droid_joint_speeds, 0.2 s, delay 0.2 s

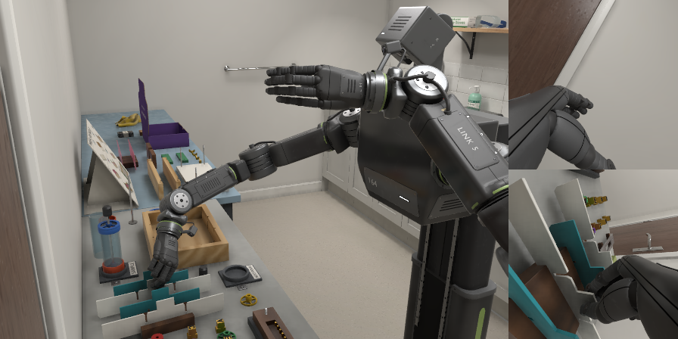R joints 60 37 -69 65 103 -43 -96, 656 -171 924, 55 4 -83, -5 100 1, 1, tips 12 32 105, 20 45 106, 5 45 106, -8 34 55, -18 33 50. L joints 73 59 -27 136 49 -65 119, 463 146 1434, 52 -84 -15, -83 -46 -30, 81, tips 13 10 103, 18 -89 104, 3 -89 105, -11 -90 102, -24 -88 86. Torso joints 793. Base. Camera 794 810 1535, -35 -88 -32, -93 38 0

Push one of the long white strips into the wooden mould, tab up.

[0.19, 0.11, 0.02, 0.23, -0.09, -0.15, 0.30, 1.00, 0.000, 0.000, 0.000, 0.000, 0.000, 0.000, 0.000, 0.000, 0.000, 0.000, 0.000, 0.000, 0.000, 0.000, 0.000, 0.00, 0.00, 0.00, 0.00, 0.00, 0.00, 0.00, 0.00, 0.000, 0.000, 0.000, 0.000, 0.000, 0.000, 0.000, 0.000, 0.000, 0.000, 0.000, 0.000, 0.000, 0.000, 0.000, 0.000, 0.000, 0.000, 0.00]
